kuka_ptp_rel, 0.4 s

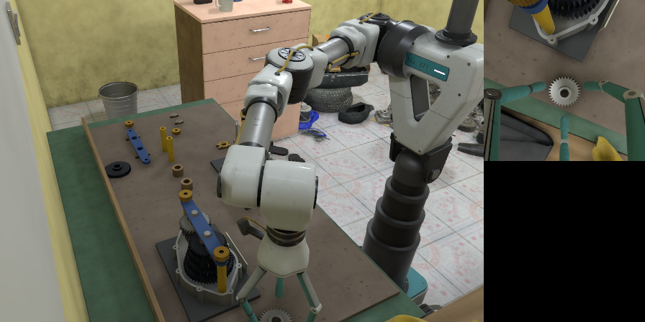R joints 96 -12 -99 38 -81 86 59, 615 205 904, 0 0 -100, -99 15 0, 75, tips 0 -44 200, 38 22 200, -38 22 200. Torso joints 315. Base. Camera 912 560 1563, -42 -70 -57, -86 51 1

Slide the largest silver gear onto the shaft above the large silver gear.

PTP_REL {A1 -1.81, A2 0.04, A3 -0.78, A4 -0.05, A5 -0.76, A6 -1.64, A7 -0.04}
GRIP(75.2)
